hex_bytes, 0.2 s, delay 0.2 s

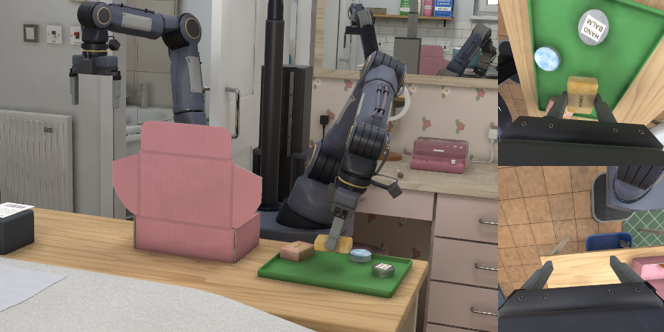R -393 287 2125, 0 100 0, 94 0 -35, 110. L 194 500 1654, -25 97 6, -24 0 -97, 49. Base. Camera 567, 1 21 98, 100 -3 0

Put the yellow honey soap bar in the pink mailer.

7FF7FC8028008008000006227157C875E8045A197D800800800
